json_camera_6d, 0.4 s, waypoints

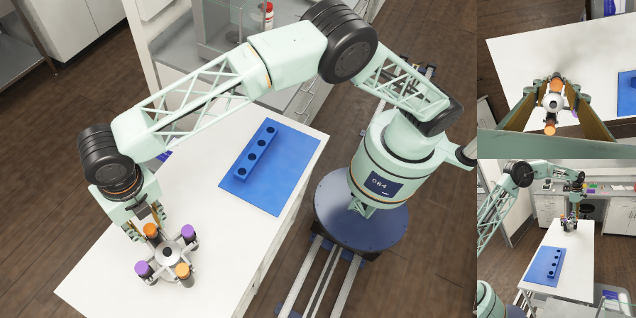R -238 181 867, 0 56 83, 74 -56 38, 48. Base. Camera 982, 0 -56 -83
{"arm": {"position": [-0.238, 0.181, 0.867], "rotation": [-0.673, -0.613, 0.413, 0.740, -0.559, 0.375], "gripper": 0.048}, "base": [0.000, 0.000, 0.000]}

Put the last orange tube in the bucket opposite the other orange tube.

{"arm": {"position": [-0.237, 0.170, 0.851], "rotation": [-0.673, -0.614, 0.413, 0.740, -0.558, 0.376], "gripper": 0.052}, "base": [0.000, 0.000, 0.000]}
